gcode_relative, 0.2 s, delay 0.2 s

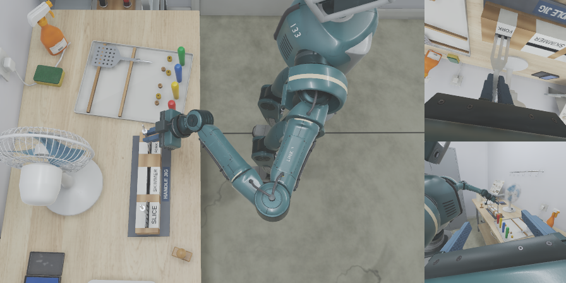R 275 -286 1283, 27 96 -7, 93 -25 27, 110. L 498 360 1078, 76 14 -64, -18 98 -1, 11. Base. Camera 267 732 2235, 3 -32 -95, -99 -17 3

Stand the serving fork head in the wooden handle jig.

T2 G91 G1 X0.4 Y-0.4 Z-18.1 A0.0 B0.0 C0.0 S0.1
